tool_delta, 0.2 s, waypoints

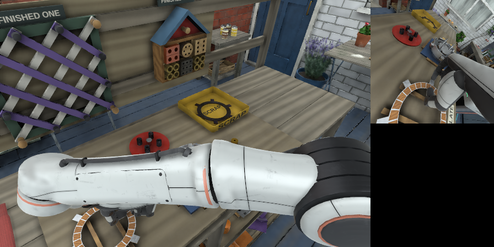R -124 571 331, 0 100 0, 77 0 64, 16, tips 24 37 156, 26 87 158, 9 62 90, -14 59 81, -31 58 73. Base. Camera 614, 2 63 78, 100 -3 0

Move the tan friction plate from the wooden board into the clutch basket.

R500503444501500499486t502514494i502487494m500502499r499502498l501500500 B500500500
